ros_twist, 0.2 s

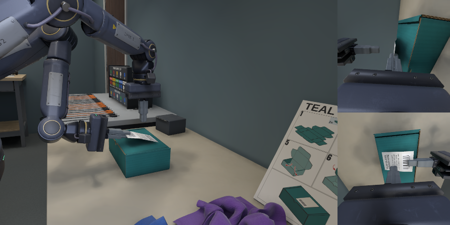R 590 -17 160, 2 0 -100, -100 2 -2, 0. L 530 -15 108, 98 -1 -17, -17 0 -98, 0. Base. Camera 321 -686 350, 47 85 -23, 88 -47 4

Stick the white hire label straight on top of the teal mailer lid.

right_twist: {linear: {x: -0.011, y: 0.003, z: -0.111}, angular: {x: 0.00, y: 0.00, z: 0.00}}
right_gripper: {position: 0.000}
left_twist: {linear: {x: -0.010, y: 0.002, z: -0.031}, angular: {x: 0.01, y: 0.07, z: 0.00}}
left_gripper: {position: 0.000}
cmd_vel: {linear: {x: 0.000, y: 0.000}, angular: {z: 0.00}}
